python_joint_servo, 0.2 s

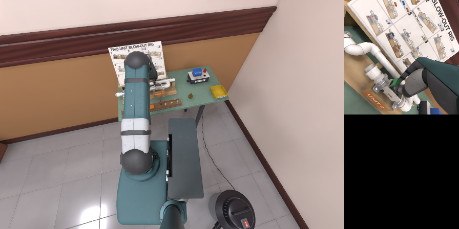R joints 89 57 84 -1 -17, 82 -682 156, -17 -9 -98, 26 -97 4, 1, tips 16 34 124, 16 56 126, 6 44 65. Torso joints 775. Base. Head -90 58. Camera -60 104 912, 0 -53 -85, -100 0 0
arm.servo_j([1.545, 1.001, 1.458, -0.026, -0.295])
arm.gripper.move(0.001)
arm.move_thumb(0.016, 0.034, 0.124)
arm.move_index(0.016, 0.056, 0.126)
arm.move_middle(0.006, 0.044, 0.065)
torso.move(0.775)
base.move(0.000, 0.000, 0.000)
head.move(-1.572, 1.014)

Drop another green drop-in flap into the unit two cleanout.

arm.servo_j([1.545, 1.012, 1.453, -0.032, -0.295])
arm.gripper.move(0.000)
arm.move_thumb(0.017, 0.040, 0.122)
arm.move_index(0.017, 0.050, 0.124)
